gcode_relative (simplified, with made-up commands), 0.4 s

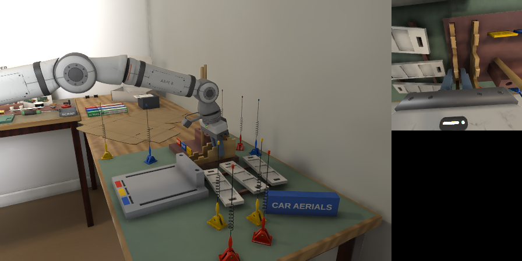R 857 -163 51, 24 -3 -97, 11 99 0, 18. Base. Camera 326 -867 431, 50 80 -33, 85 -53 -1

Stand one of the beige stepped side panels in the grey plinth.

G91 G1 X-0.1 Y0.2 Z-6.7
